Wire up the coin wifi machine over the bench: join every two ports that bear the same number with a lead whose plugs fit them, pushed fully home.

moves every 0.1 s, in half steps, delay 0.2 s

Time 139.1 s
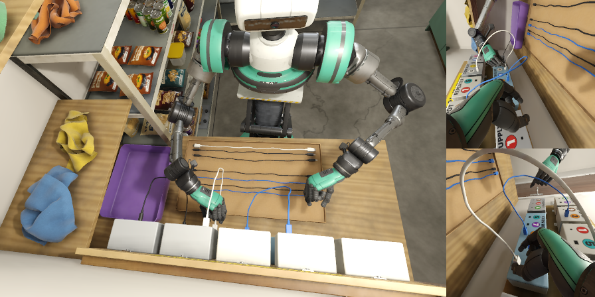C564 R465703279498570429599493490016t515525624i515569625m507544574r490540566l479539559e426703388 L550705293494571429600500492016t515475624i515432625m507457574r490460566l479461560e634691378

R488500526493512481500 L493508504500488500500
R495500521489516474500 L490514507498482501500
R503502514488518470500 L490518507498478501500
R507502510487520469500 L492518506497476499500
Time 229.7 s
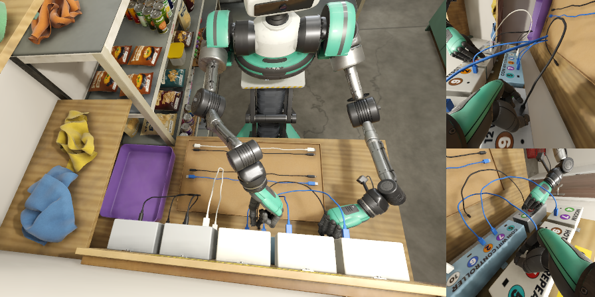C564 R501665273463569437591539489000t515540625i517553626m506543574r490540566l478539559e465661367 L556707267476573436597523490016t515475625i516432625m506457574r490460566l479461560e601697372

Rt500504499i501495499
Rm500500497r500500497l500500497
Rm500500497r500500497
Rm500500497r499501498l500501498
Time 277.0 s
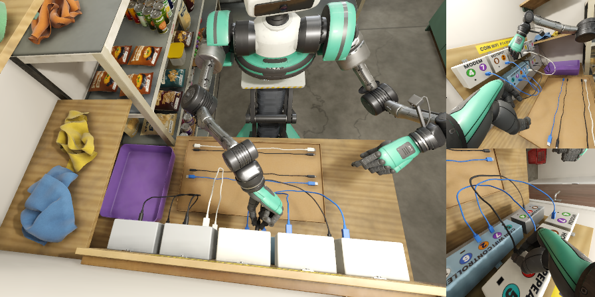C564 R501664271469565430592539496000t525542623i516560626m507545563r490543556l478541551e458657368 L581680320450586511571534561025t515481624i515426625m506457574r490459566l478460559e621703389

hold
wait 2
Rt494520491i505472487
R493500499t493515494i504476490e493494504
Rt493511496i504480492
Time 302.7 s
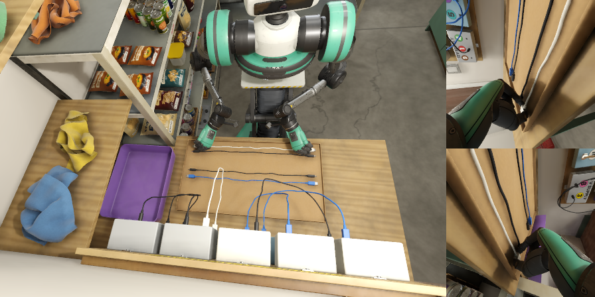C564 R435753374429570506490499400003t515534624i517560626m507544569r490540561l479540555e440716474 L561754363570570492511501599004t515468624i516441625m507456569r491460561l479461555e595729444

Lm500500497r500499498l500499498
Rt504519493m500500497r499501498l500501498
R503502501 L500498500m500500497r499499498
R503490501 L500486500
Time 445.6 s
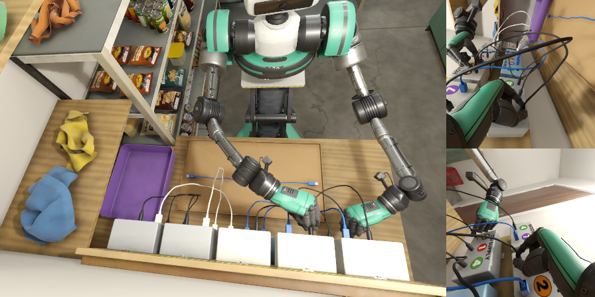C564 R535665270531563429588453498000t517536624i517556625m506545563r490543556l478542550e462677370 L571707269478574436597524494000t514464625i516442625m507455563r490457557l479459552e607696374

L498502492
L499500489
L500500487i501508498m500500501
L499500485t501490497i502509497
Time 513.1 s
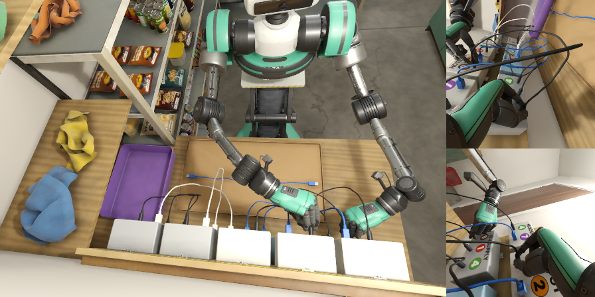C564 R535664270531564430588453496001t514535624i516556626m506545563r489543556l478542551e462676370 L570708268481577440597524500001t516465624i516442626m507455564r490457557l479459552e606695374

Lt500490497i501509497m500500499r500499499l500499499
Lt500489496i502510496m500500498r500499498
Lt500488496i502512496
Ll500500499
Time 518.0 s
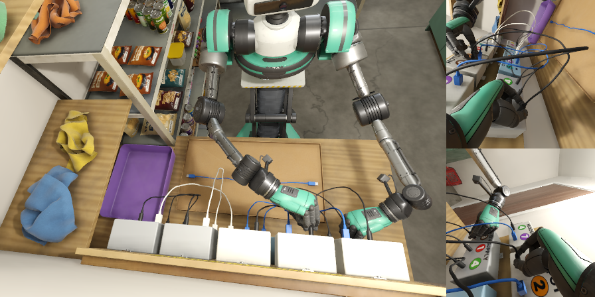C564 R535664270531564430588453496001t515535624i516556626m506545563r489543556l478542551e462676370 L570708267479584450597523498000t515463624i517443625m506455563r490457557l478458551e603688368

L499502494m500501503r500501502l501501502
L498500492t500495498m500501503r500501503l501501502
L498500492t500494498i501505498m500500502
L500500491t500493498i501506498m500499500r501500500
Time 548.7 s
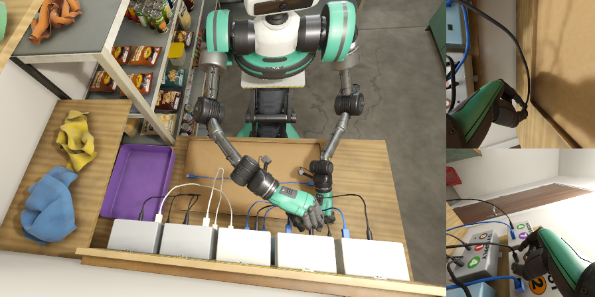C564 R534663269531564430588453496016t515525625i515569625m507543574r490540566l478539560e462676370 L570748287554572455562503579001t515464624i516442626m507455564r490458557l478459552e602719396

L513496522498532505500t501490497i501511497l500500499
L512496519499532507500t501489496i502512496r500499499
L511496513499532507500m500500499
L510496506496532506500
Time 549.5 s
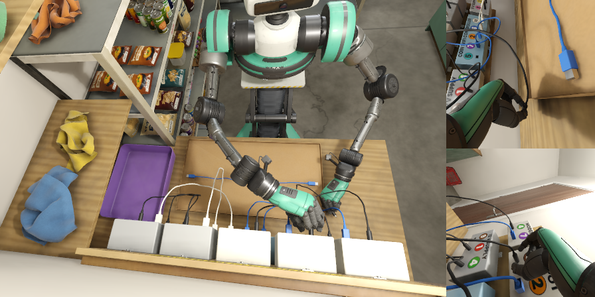C564 R534663269531564430588453496016t515525625i515569625m507543574r490540566l478539560e462676370 L574747293521573435590512542000t515463624i517442626m507455563r490457556l478459551e629707405

L510494488498528505500
L509492487498528505500e503480483
L505480478496530506500
L497468470497534508500t501492498i500508497r500500499
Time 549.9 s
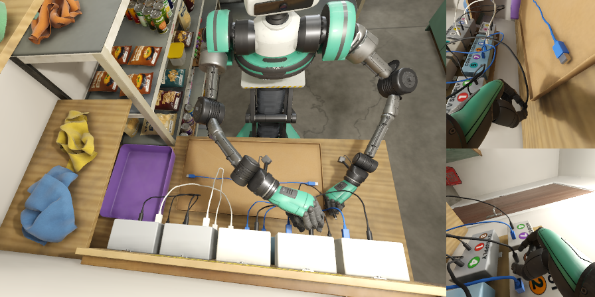C564 R534663269531564430588453496016t515525625i515569625m507543574r490540566l478539560e462676370 L576746291504573431596516522000t515463624i517442626m507455563r490457556l478459551e636695400

L494454465497532508500t501494499i500506498r499500500
L491448464496528506500t501492498i501508497
L492436466497522504500t501495499i501505499m500500501r500501501l501500501
L491426469499516503500m500500502r500501502l501500502
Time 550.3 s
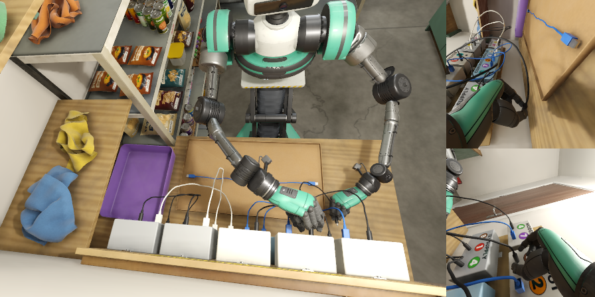C564 R534663269531564430588453496016t515525625i515569625m507543574r490540566l478539560e462676370 L574738285484571431598521499000t515464624i516442626m507455563r490457556l478459551e631697395

L492420470499510503500m500501503l501501502
L493420472r500501502e492468466
L495418471500502500500e495464467
L497420470e490466467
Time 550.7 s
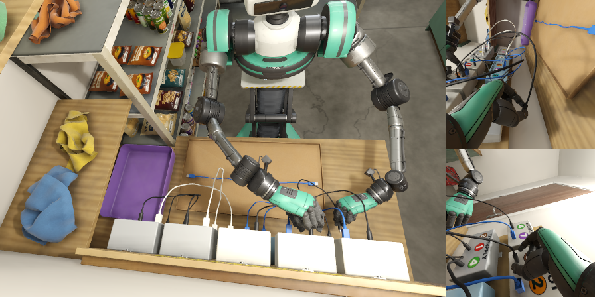C564 R534663269531564430588453496016t515525625i515569625m507543574r490540566l478539560e462676370 L572723278475570433597523489000t516464625i516442626m507456566r490458558l478459553e626694387

L496438473e486474471
L496454478e485478478
L498476487
L500490496
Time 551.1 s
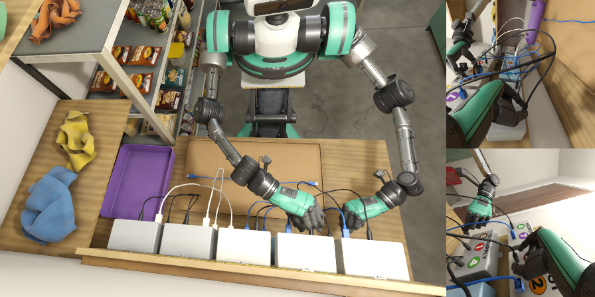C564 R534663269531564430588453496016t515525625i515569625m507543574r490540566l478539560e462676370 L571708272475570433597523488000t516464625i516442626m507456566r490459559l478460553e624687380

hold
hold
L500498496504502500500
L500496491508502498500
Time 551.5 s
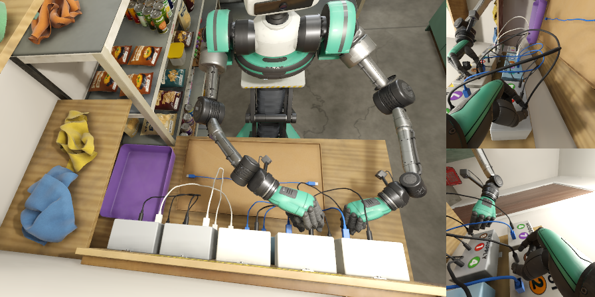C564 R534663269531564430588453496016t515525625i515569625m507543574r490540566l478539560e462676370 L571706271475570433597523488000t516464625i516442626m507456566r490459559l478460553e623685378

L499496489506502499500
L500500491
L501500493
L499498494
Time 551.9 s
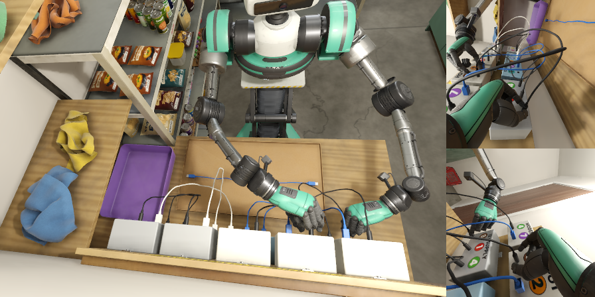C564 R534663269531564430588453496016t515525625i515569625m507543574r490540566l478539560e462676370 L571706269474573436596523488000t516464625i516442626m507456566r490459559l478460553e621684375

L498498496
hold
hold
hold
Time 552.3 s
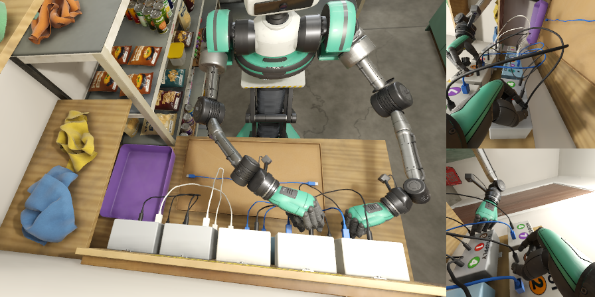C564 R534663269531564430588453496016t515525625i515569625m507543574r490540566l478539560e462676370 L571706268474573436596523488000t516464625i516442626m507456566r490459559l478460553e619683374

R501498506
R500496513
R499494521 L502498499
R497492521
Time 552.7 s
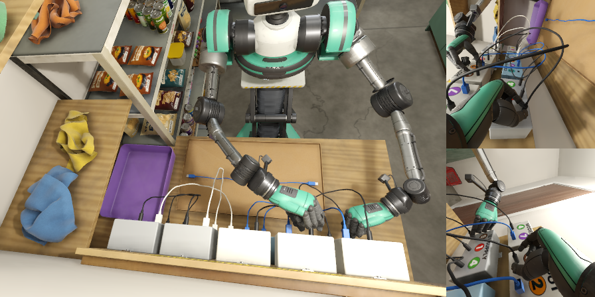C564 R534663270531564430588453496016t515525625i515569625m507543574r490540566l478539560e462676370 L571706268474572436596523488000t516464625i516442626m507456566r490459559l478460553e619683374

R499494521 L499498498
R499496516
hold
hold
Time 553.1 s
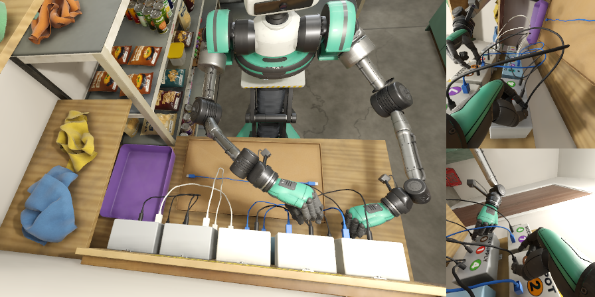C564 R534662274531564430588453496016t515525625i515569625m507543574r490540566l478539560e459678371 L571706268474573436596523488000t516464625i516442626m507456566r490459559l478460553e619683374

hold
hold
L501500497
L500500496
Lt499494498l500500501
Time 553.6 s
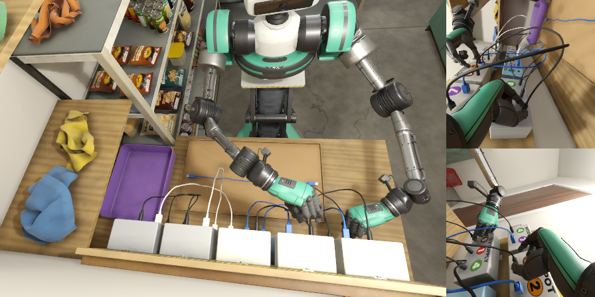C564 R534661275531564430588453496016t515525625i515569625m507543574r490540566l478539560e458678371 L571706268474572436596523488000t516464625i516442626m507456566r490459559l478460553e619683374

L500500496t499493497i501507497
L500500496t499492497i501508497m500499499r500499499l500499499
Lt499491497i501509497m500499498r500499498
Lt499490497i501510497l501499498
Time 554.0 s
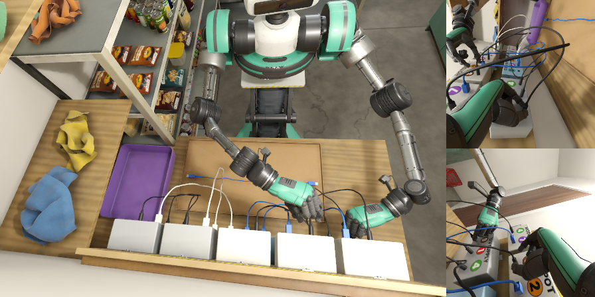C564 R534661275531564430588453496016t515525625i515569625m507543574r490540566l478539560e458678371 L571706267474573436596523488000t516463624i516442626m507456566r490459559l478460554e618683373

Lt499489496i501511496m500500498r500499498l500499498
Li502511496
Lt500487495i503514495
L498502496t501479492i504521491l501500500
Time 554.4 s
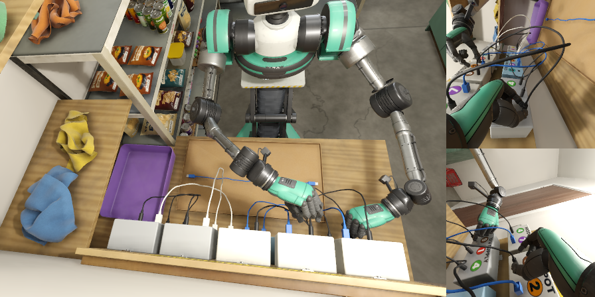C564 R534661275531564430588453496016t515525625i515569625m507543574r490540566l478539560e458678371 L571706267474572436596523488000t516463624i516442626m507455564r490457557l478458551e618683373

Lt501477491i504523490
L499502494
L498504492
L499504489
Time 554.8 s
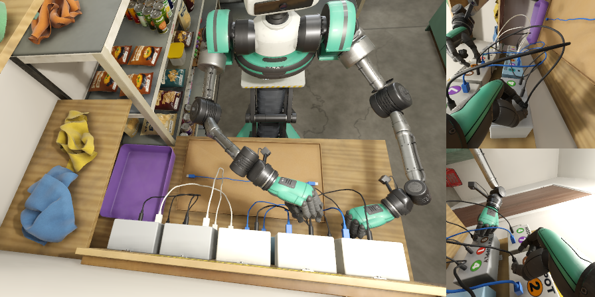C564 R534661275531564430588453496016t515525625i515569625m507543574r490540566l478539560e458678371 L571706267474573436596523488000t516462624i516443625m507455563r490457556l478458551e618683373

L498504487
hold
Lt498480491m500500499r500500499
hold
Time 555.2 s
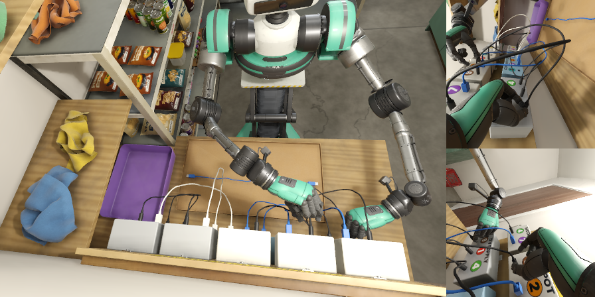C564 R534661275531564430588453496016t515525625i515569625m507543574r490540566l478539560e458678371 L571706266474573436596523488000t518461623i516443625m507455563r490457556l478458551e617682372

hold
L503504501t496485494i503519492
L502506513t496489496i503515494
L497514526498498496500t500493497i502510496
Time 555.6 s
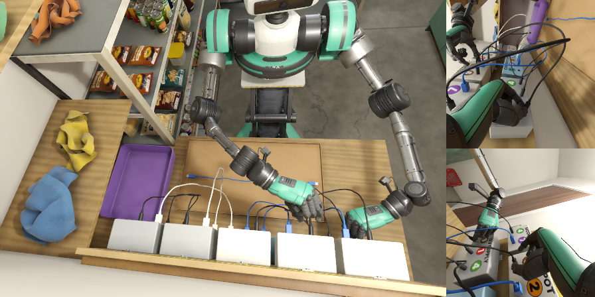C564 R534661275531564430588453496016t515525625i515569625m507543574r490540566l478539560e458678371 L571706266475572436597523488000t517457622i517447624m507455563r490457556l479458551e616682372

L495526531496498493500t499504502i499498501m499501512r500503510l500503509
L495552536496498488500t499501502i499500501
L496574538496498487500i500501501
L496586538495498485500t499497500i500503500e529524537
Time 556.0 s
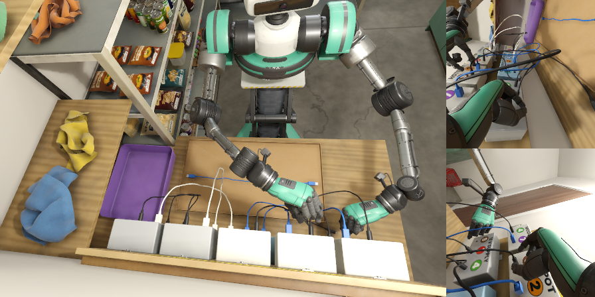C564 R534661275531564430588453496016t515525625i515569625m507543574r490540566l478539560e458678371 L571710271478572434597520489000t516459623i516446625m506457568r490459561l479460555e621685376

L496586538495498485500t500497499i501504499l501500500
L496576533496496487500t501492497i502509497m500500498r500499498l501500498
L496542520i501508498m500500497r500500497
L499512507499500498500t500496499i500504499m500500497r500500497l501500497
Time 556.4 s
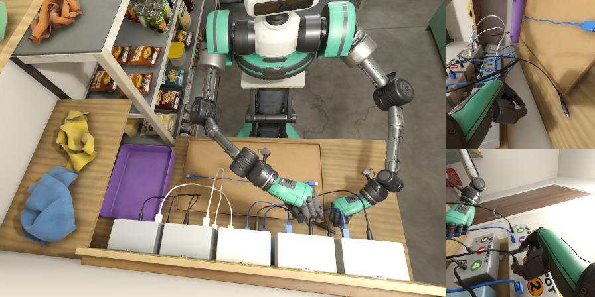C564 R534662274531564430588453496016t515525625i515569625m507543574r490540566l478539560e458679371 L571728279487572432599508490000t515459624i517447626m506456574r490460566l479461560e627690384

L500498500m500500497r500500497
Lt500495499i501505498m500500497l500500498
Lt500495499i500502499r500499499l500499499
Lt500497499i500499500m500500501r500500501l500499501
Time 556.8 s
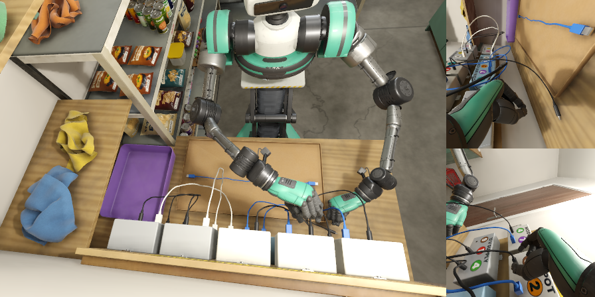C564 R534661275531564430588453496016t515525625i515569625m507543574r490540566l478539560e458678371 L570732280489571431599506491000t515460625i517449625m506456570r490460562l479461557e628692387

Lt500497499m500500503r500500503l500500502
Lm500500504r500500503l500501503
Lm500500503r500500503
Lm500500502
Lt500497499
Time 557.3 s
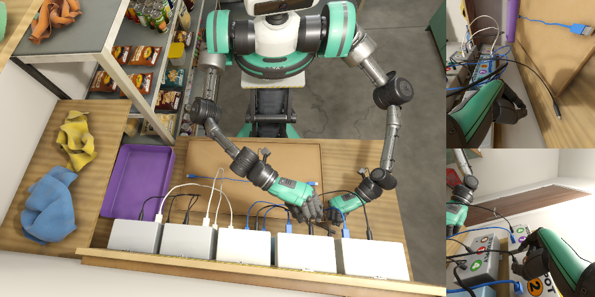C564 R534661275531564430588453496016t515525625i515569625m507543574r490540566l478539560e458678371 L570732280489572431599506491000t515461625i517450625m506456572r490460564l479461558e628692386

Li500498500m500500501
hold
Li500499500
Lt500496499
hold
hold
Lt500497499
hold
hold
Lt500496499
hold
hold
hold
Lt500497499i500498500
hold
hold
Li500499500
Lt500496499
hold
hold
Lt500497499
hold
hold
hold
Lt500496499
Lm500500499
hold
hold
Lt500497499
hold
hold
Lt500496499
hold
hold
hold
Lt500497499i500498500
hold
hold
hold
Li500499500
Lt500496499
hold
hold
Lt500497499i500498500
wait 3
Lt500496499i500499500
Lr500500499
hold
hold
L503516510500494500500t500497499i500498500
L505534520500486500500t500499499i500496501
L508550530500476500500t500505499i499491501r500500501
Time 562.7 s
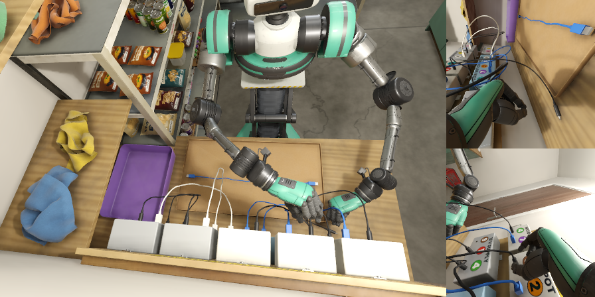C564 R534661275531564430588453496016t515525625i515569625m507543574r490540566l478539560e458678371 L570732280489571431599506491000t514461625i518450625m506456573r490460565l479461559e628692386

L508554534500470500500t500510500i498484502m500500501
L510546538500468500500t500510500i498485501l500500501
L508534538498470501500t500506500i498489499
L505524538498470501500i499496498
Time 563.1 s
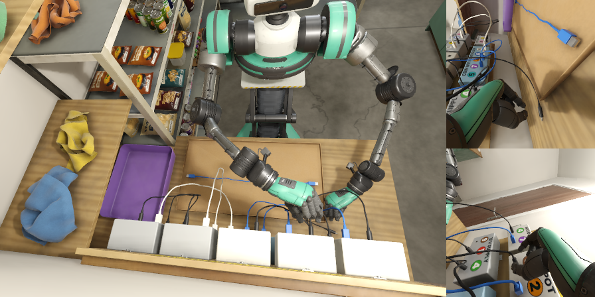C564 R534661275531564430588453496016t515525625i515569625m507543574r490540566l478539560e458678371 L573742286502572430599506509003t514467624i517442627m506457574r490460566l479461559e632693393

L503520537500470500500
L502510530500468500500
L503506523500468500500t500499500
L504502516498466501500
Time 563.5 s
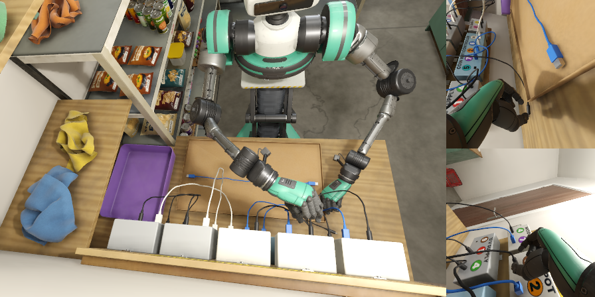C564 R534661275531564430588453496016t515525625i515569625m507543574r490540566l478539560e458678371 L574747294517571432595506530010t515471624i516435626m506456574r490460566l479461560e636696400

L502502513498466501500
L500502509499468498500
L497502504499468498500
L495502494500468500500
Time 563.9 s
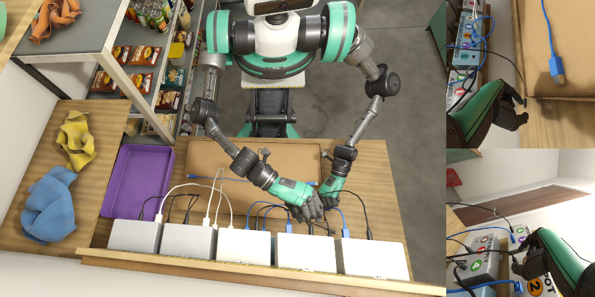C564 R534661275531564430588453496016t515525625i515569625m507543574r490540566l478539560e458678371 L575748298532571437585507552009t515470624i516435626m506456574r490460566l479461560e631706407

L494504487500468500500
L492504479499468498500
L489504474499468498500
L488504461500468500500
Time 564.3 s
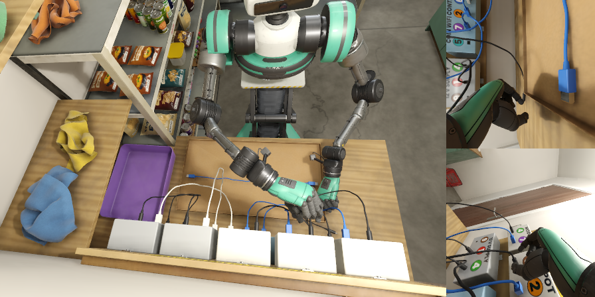C564 R534661275531564430588453496016t515525625i515569625m507543574r490540566l478539560e458678371 L574749297546571447571507570009t515470624i516435626m506456574r490460566l479461560e621715408

L487504451498470501500
L485506438500472500500
L483508430499474498500
L482506437499482498500
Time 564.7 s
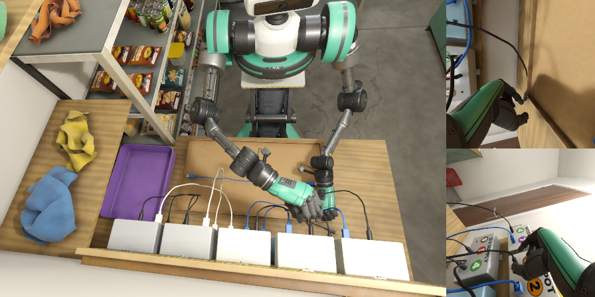C564 R534661275531564430588453496016t515525625i515569625m507543574r490540566l478539560e458678371 L572750288557571458553508585009t515470624i516435626m506456574r490460566l479461560e606720401

L486504453500490500500
L494502474498496501500
hold
R501498502 L500500500
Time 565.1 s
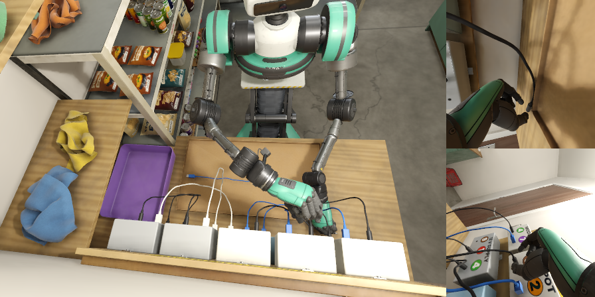C564 R534662274531564430588453496016t515525625i515569625m507543574r490540566l478539560e458678371 L570751277562571466542507591009t515470624i516435626m506456574r490460566l479461560e592717390

L500498500500500500500
L500500500
hold
L502508499500502500500
L502516499500504500500
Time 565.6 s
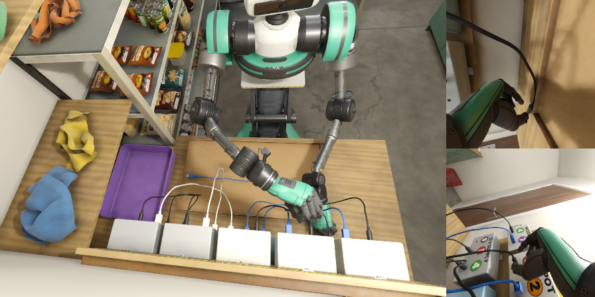C564 R534661275531564430588453496016t515525625i515569625m507543574r490540566l478539560e458678371 L570751276562570465542508591009t515470624i516435626m506456574r490460566l479461560e591717389

L502520499
L500516500
L500512500
L500508500
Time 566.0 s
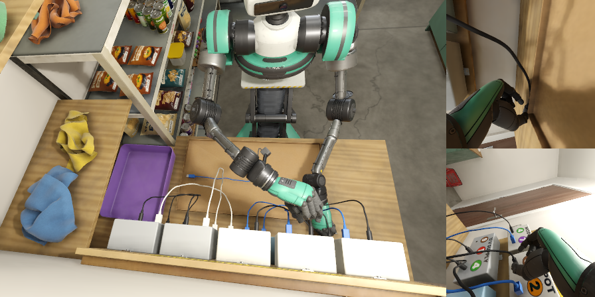C564 R534661275531564430588453496016t515525625i515569625m507543574r490540566l478539560e458678371 L570754276561570464543508590009t515470624i516435626m506456574r490460566l479461560e591717389

L500506500
Lt502500501
Lt503500501
Lt503498501i500503500
Lt503495500i500505500
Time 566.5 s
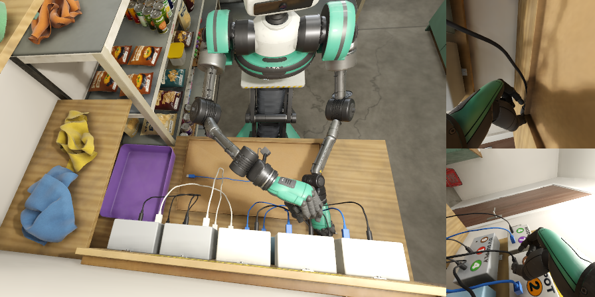C564 R534661275531564430588453496016t515525625i515569625m507543574r490540566l478539560e458678371 L570755276561570464543508590009t512470624i516435626m506456574r490460566l479461560e591717389

Lt503494500i500505500
Lt503493500i500505500
Lt503494500i501505500
Lt503494500i501505500
